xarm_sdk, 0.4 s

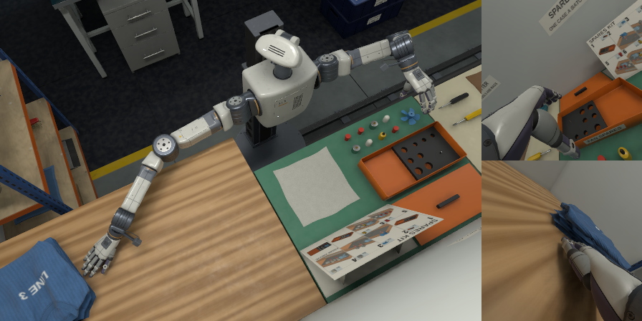R 331 -966 762, 8 -25 -96, 33 -90 27, 30, tips 55 104 74, 27 142 98, 5 154 101, -17 145 98, -39 120 89. L 437 357 1053, 34 2 -94, -94 -5 -34, 96, tips 15 12 123, 21 -105 124, 4 -107 126, -12 -107 122, -27 -101 104. Base. Camera 817 -552 2201, -39 17 -91, 47 88 -4
right.set_servo_cartesian([330.9, -966.1, 762.1, 164.6, 0.6, 20.1])
right.set_gripper_position(263)
right.move_thumb(55.4, 103.7, 74.2)
right.move_index(26.8, 142.5, 98.4)
right.move_middle(4.7, 154.2, 100.8)
right.move_ring(-17.4, 144.9, 97.5)
right.move_little(-38.9, 120.4, 88.7)
left.set_servo_cartesian([436.8, 356.5, 1052.9, -159.9, 0.2, -87.2])
left.set_gripper_position(850)
left.move_thumb(15.0, 12.3, 123.0)
left.move_index(21.3, -105.0, 124.5)
left.move_middle(4.0, -106.6, 125.6)
left.move_ring(-12.5, -106.9, 121.7)
left.move_little(-27.0, -101.2, 103.9)
base.move(0.0, 0.0, 0.0)

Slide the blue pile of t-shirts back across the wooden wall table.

right.set_servo_cartesian([322.4, -988.2, 759.1, 163.2, 0.4, 20.2])
right.set_gripper_position(265)
right.move_thumb(54.9, 103.7, 74.6)
right.move_index(26.8, 144.9, 95.5)
right.move_middle(3.0, 153.5, 101.1)
right.move_ring(-18.2, 144.6, 97.4)
right.move_little(-38.9, 120.5, 88.6)
left.set_servo_cartesian([436.7, 356.1, 1053.1, -159.9, 0.2, -87.2])
left.move_thumb(15.1, 12.3, 123.0)
left.move_index(21.5, -105.6, 124.1)
left.move_middle(4.0, -106.8, 125.6)
left.move_ring(-12.4, -106.9, 121.8)
left.move_little(-27.7, -104.1, 102.0)
